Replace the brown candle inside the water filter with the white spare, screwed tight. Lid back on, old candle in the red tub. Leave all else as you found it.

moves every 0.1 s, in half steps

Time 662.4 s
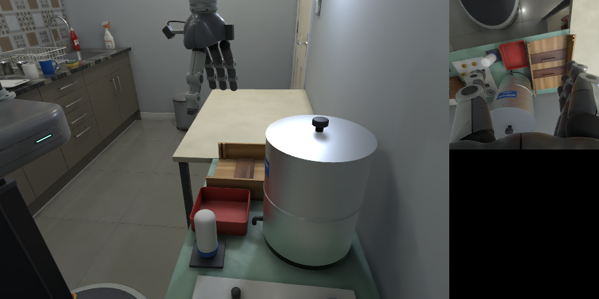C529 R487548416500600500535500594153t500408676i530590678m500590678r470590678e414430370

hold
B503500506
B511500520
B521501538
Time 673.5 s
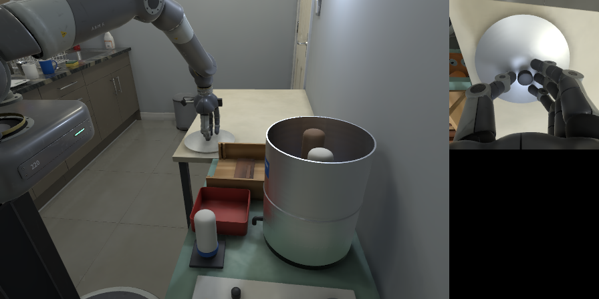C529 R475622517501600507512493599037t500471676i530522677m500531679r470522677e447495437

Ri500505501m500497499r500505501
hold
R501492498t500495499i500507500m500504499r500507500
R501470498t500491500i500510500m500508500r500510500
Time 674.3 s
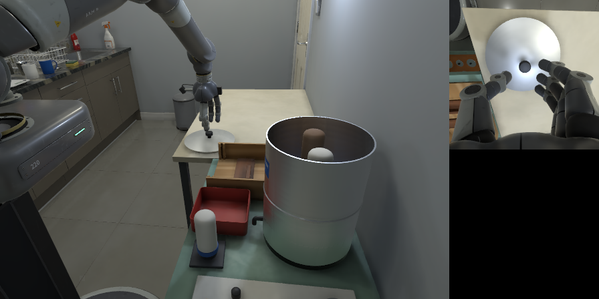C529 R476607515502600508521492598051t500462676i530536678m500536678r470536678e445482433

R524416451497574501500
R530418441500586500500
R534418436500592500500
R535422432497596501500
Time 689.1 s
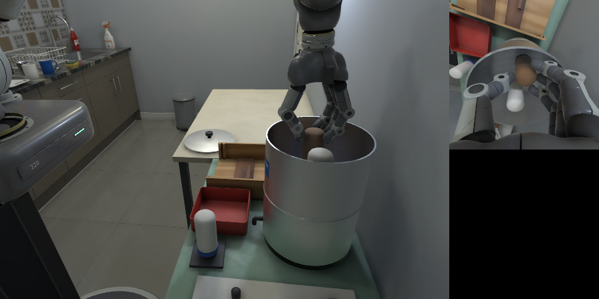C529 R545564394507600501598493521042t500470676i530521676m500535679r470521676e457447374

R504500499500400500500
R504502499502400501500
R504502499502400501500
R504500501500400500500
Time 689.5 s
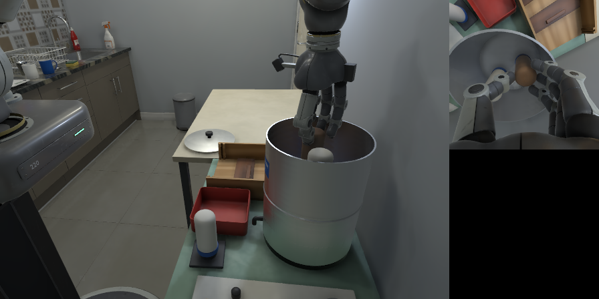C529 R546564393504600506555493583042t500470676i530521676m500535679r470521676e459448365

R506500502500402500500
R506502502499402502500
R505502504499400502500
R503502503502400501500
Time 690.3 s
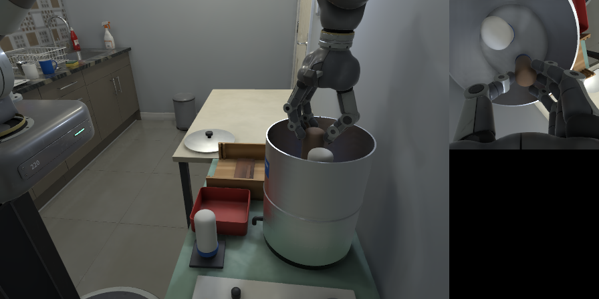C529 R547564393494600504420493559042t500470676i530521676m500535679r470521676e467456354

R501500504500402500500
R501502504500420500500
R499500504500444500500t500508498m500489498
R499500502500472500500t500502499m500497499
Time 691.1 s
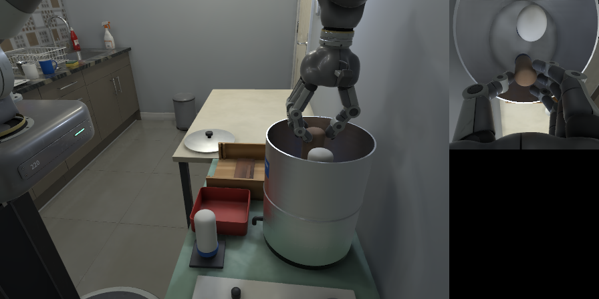C529 R547564394493600501401493508048t500467676i530524676m500538679r470524676e469459353

R500500500t500492500i500511501m500504499r500511501
R500500500t500495500m500500499r500510501
R498488499500512500500i500508501m500497499r500508501
R496468499500528500500i500504501m500496500r500504501
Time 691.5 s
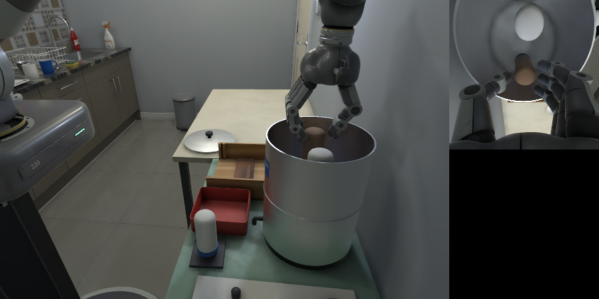C529 R547562394493600501401493515054t500462676i530535677m500539678r470535677e469458353

R496464499500552500500
R498476499500576500500r500501501
R500490500500590500500
R498496499500598500500
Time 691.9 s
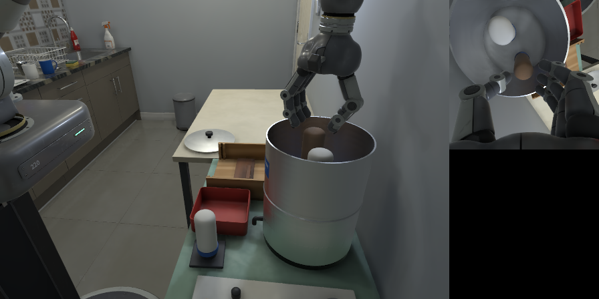C529 R547558394495600504427493568052t500462676i530536678m500537678r470536678e465454355

R498496499500600500500
R498496499500598500500
R498498499500598500500
R498498499500598500500
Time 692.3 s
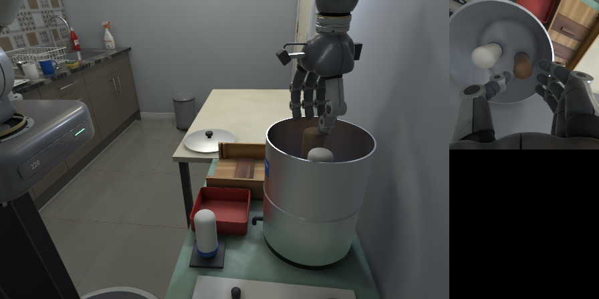C529 R546557394499600507494493600052t500462676i530536678m500537678r470536678e462450358

R498498499500598500500
R500498500500600500500
R500500500500600500500
R498498499501598498500
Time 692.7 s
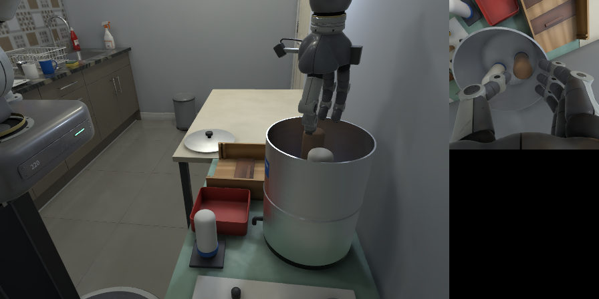C529 R547557394504600505564493576052t500462676i530536678m500537678r470536678e458447364

R498498499501598498500
R500498500500598500500
R499500502500598500500
R499502502500600500500
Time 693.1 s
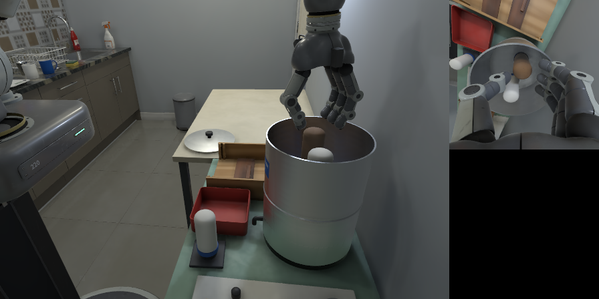C529 R546557394507600501599493512052t500462676i530536678m500537678r470536678e455445371

R498500499500600500500
R500500500500602500500
R500500500500604500500
R499500502498602499500
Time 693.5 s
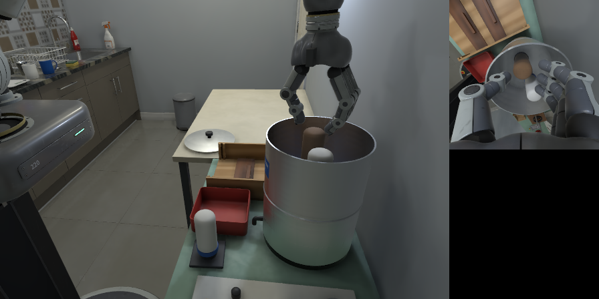C529 R546557394505600496578493438052t500462676i530536678m500537678r470536678e454446379

R499498502498604499500
R500500500500606500500
R503500499500608500500
R503500499500610500500
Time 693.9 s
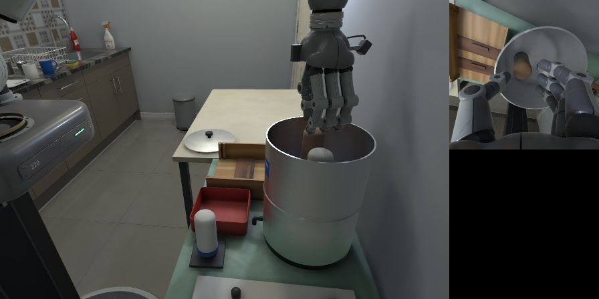C529 R546557394501600493508493401052t500462676i530536678m500537678r470536678e455449387

R500500500500612500500
R500500500500614500500
R501500498500614500500
R501500498500614500500
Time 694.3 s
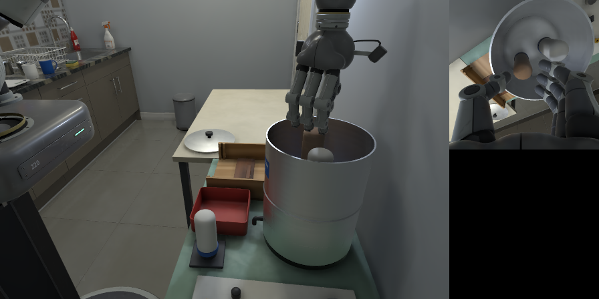C529 R546557394495600495428493430052t500462676i530536678m500537678r470536678e457453394

R501500498500612500500
R500500500500610500500
R501506498500598500500
R501520498500574500500
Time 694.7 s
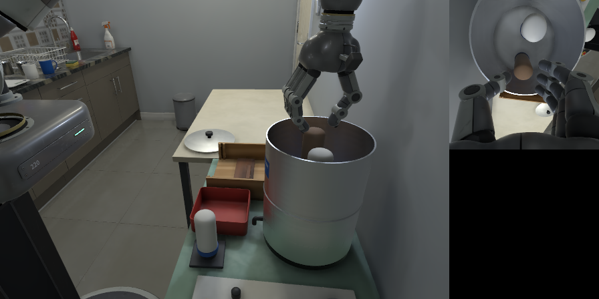C529 R547558394493600500400493501052t500462676i530536678m500537678r470536678e457457399

R501532498499552502500
R501538498500538500500
R501536498500528500500t500506500i500494500m500493500r500493500
R502520501t500501500i500499500m500499500r500499500
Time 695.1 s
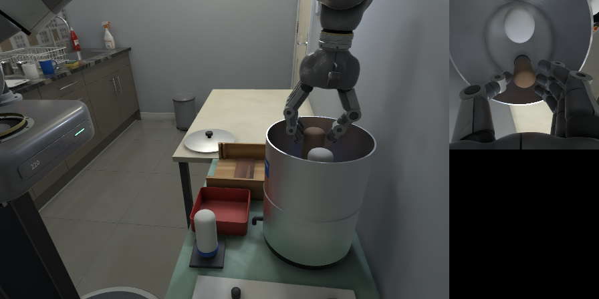C529 R547565393493600502404493528047t500464676i530533678m500534678r470533678e459462402

R505506504t500508498i500496499m500496499r500496499
Rt500514496i500494499m500492498r500494498
Rt500521494i500490498m500487497r500489498
R500498500
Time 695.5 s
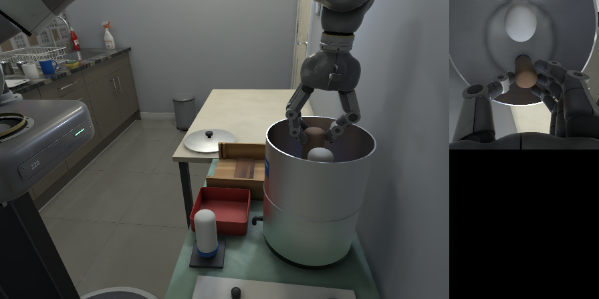C529 R547566394493600502404493527041t500471674i530526676m500535678r470526676e460463403

Rt500518494i500492498m500483496r500492498
R497498501500492500500t500518495i500494499m500481496r500494499
R497498501500472500500
R497498503500446500500i500497500m500480496
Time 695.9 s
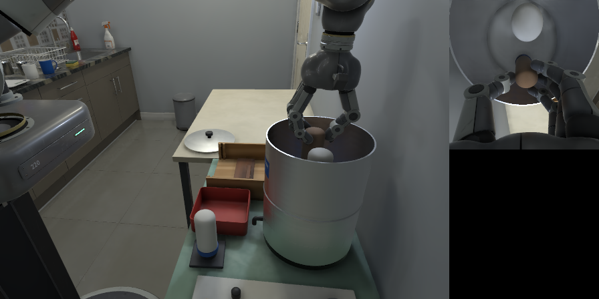C529 R548565394493600501401493513041t500472675i530520675m500536678r470519675e460462402

R497498503500420500500
R497498503500400500500t500518494r500499500
R495500502500388500500
R495500502500384500500
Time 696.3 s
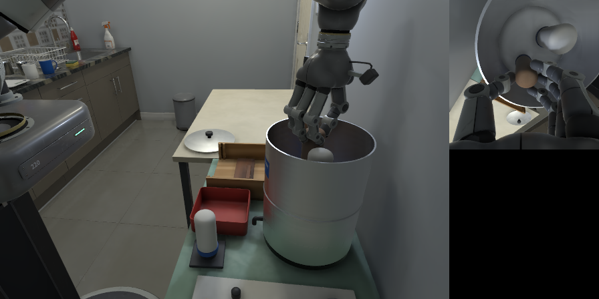C529 R547565395494600495420493441041t500472675i530520676m500536679r470518675e460459398

R496498501500384500500m500478495
R496498499502384501500
R496500499502384501500
R496500499498384499500
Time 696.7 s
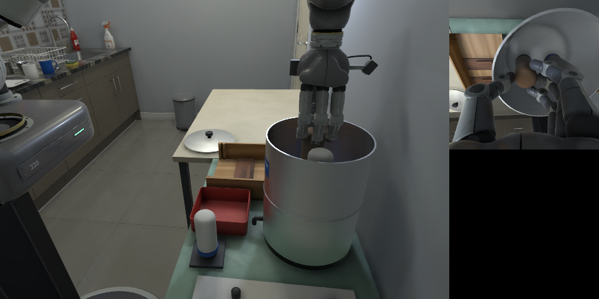C529 R546565395499600495494495400041t500471675i530519675m500535679r470518675e458454391

R496500499496382499500
R498500499496384499500
R499500497498386499500
R499500496498390499500
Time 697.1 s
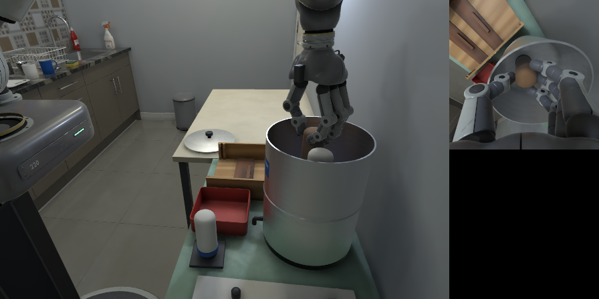C529 R545565395505600495572493431041t500472675i530519675m500535679r470518675e457449383

R501500496500392500500
R503500497500394500500
R503500497500398500500
R505500498500400500500
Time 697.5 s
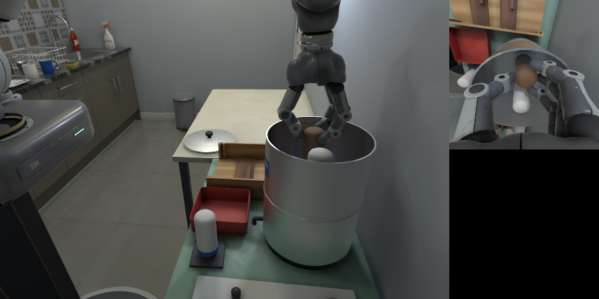C529 R545565394507600500600493504041t500472675i530519675m500535679r470518675e457447374

R505500498500400500500
R504500499502400501500
R506500500502400501500
R506500500500400500500
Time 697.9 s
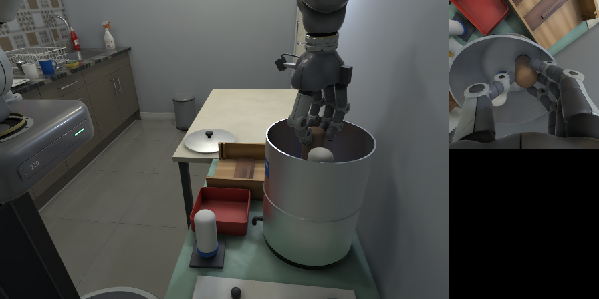C529 R545565393505600505569493572041t500471675i530519675m500535679r470518675e459448365

R506500502500400500500
R506500502500400500500
R505500504500400500500
R505500504499402502500
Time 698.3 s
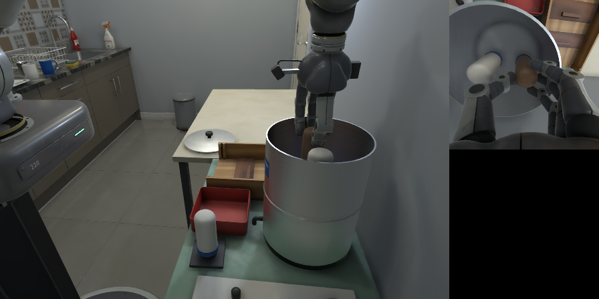C529 R546565393501600507500493600041t500471675i530519675m500535679r470518675e463451358

R504500506499402502500
R504500506502400501500
R502498505502400501500
R502496507500402500500
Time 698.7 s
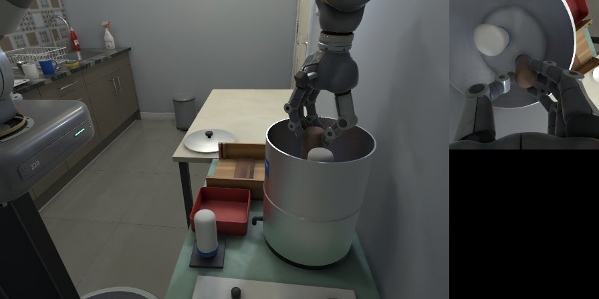C529 R547565393495600506431493572041t500472675i530519675m500535679r470518675e467456353

R500494506498402499500
R500492506500404500500
R499492504499422502500t500521493i500497500m500476494r500497500
R500496500499446502500
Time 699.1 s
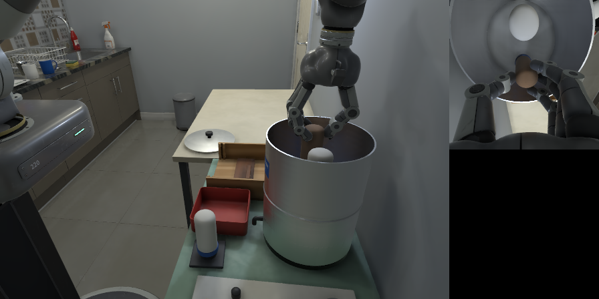C529 R547563394493600501402493516041t500473675i530519676m500536680r470517676e469459352

R500496500500472500500
R500498500
hold
hold
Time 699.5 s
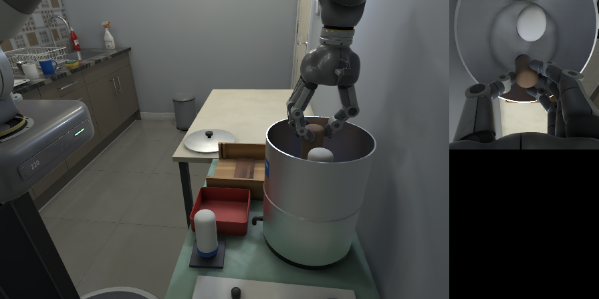C529 R547563394493600501401493508041t500473675i530519676m500537680r470517676e470459352

R500488500
R498472499500504500500
R500452500500514500500
R500434500500524500500
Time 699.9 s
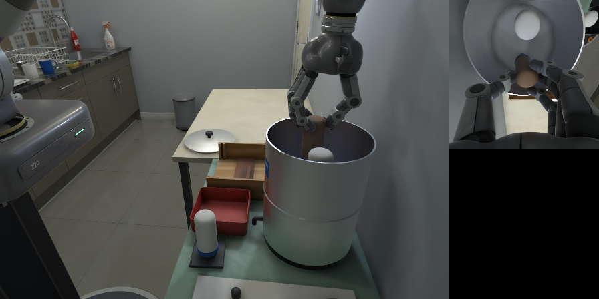C529 R547556394493600501401493516041t500473675i530519676m500537680r470517676e468457352

R500416500500530500500t500519493m500474493r500499499
R498408499500534500500
R494406500499536502500
R482410502499532502500
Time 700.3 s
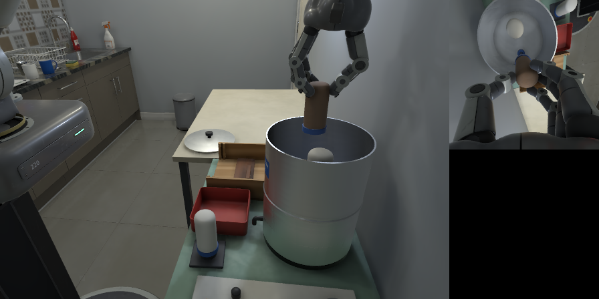C529 R546536394494600503409493540041t500473675i530519676m500537680r470517675e462450354

R454434511500520500500
R421462519500508500500
R403484521499498502500
R397498521499492502500
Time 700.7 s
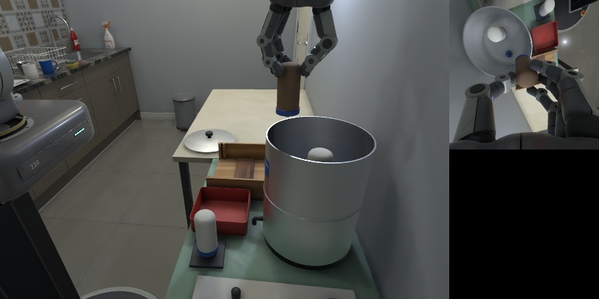C529 R529529398494600503411493544041t500473675i530519676m500537680r470517675e449439354

R396506523499488502500
R396508523499488502500
R396514523497488501500
R401526522493488502500
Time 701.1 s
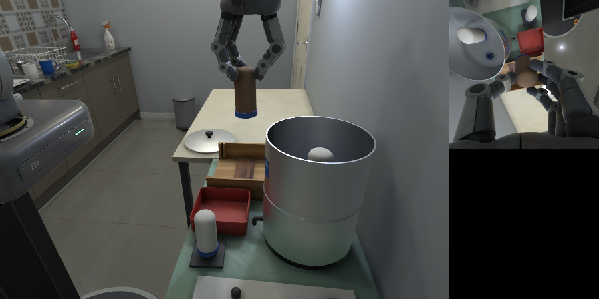C529 R506532403494600501407494536041t500473675i530519676m500537680r470517675e432429356

R414548520485488505500
R429568519476486506500
R454588516470486506500
R474600512466488507500
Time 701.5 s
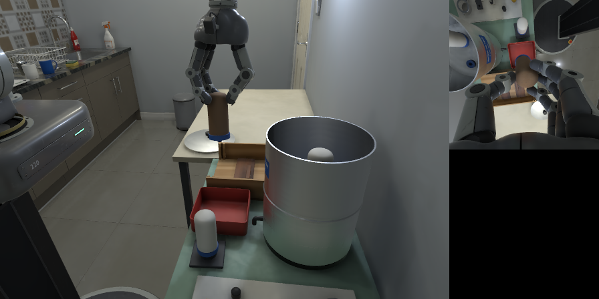C529 R493549406491598481404497528041t500473675i530519676m500537680r470517675e433430361

R488604509463490508500
R498606506463490508500
R501606504463490508500
R501608504463492508500
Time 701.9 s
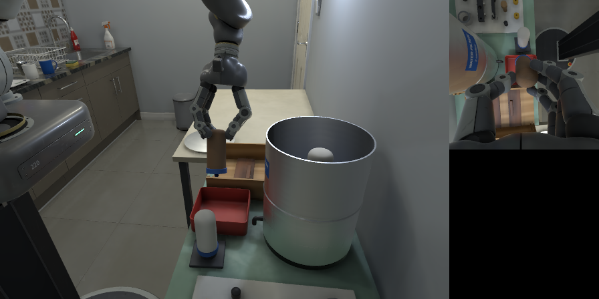C529 R492572407487588454402497522041t500473675i530519676m500537680r470517675e455445375

R501608504463492508500
R501602504465492509500
R501582504472494507500e542594572
R501556503480494503500e525568549
